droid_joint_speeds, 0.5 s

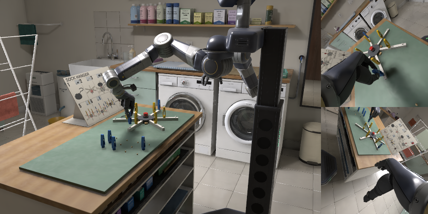R joints 107 43 -50 111 86 -116 -53, 270 -402 172, 0 0 -100, 71 71 0, 96, tips 15 -12 123, 21 106 124, 4 106 125, -13 107 122, -28 104 102. L joints -15 100 126 65 -89 -91 -137, 532 187 108, -2 -2 -100, 0 100 -2, 3, tips 15 -34 124, 16 -58 126, 7 -45 64, -10 -43 57, -22 -42 52. Torso joints 614. Base. Camera -252 1441 603, 42 -86 -30, -90 -43 -1

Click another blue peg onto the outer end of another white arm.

[0.00, 0.00, 0.00, 0.00, 0.00, 0.00, 0.00, 0.00, 0.000, 0.000, 0.000, 0.000, 0.000, 0.000, 0.000, 0.000, 0.000, 0.000, 0.000, 0.000, 0.000, 0.000, 0.000, -0.02, -0.07, -0.06, -0.03, 0.08, -0.02, 0.00, 1.00, 0.000, 0.000, 0.000, 0.000, 0.000, 0.000, 0.000, 0.000, 0.000, 0.000, 0.000, 0.000, 0.000, 0.000, 0.000, -0.002, 0.000, 0.000, 0.000]
